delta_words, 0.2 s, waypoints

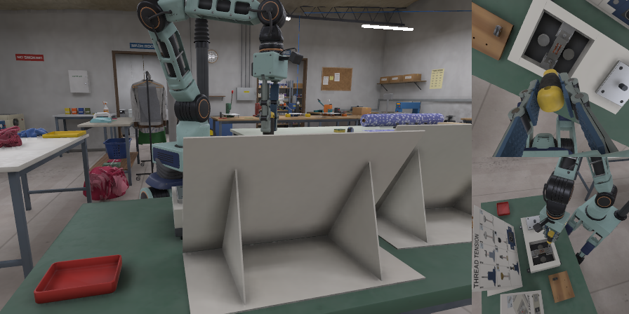R 93 66 794, 0 100 -1, -53 -1 -85, 31. Base. Camera 318, 0 20 98, 100 0 0

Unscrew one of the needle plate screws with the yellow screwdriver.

R right 1 cw 30 close 30 B500500500
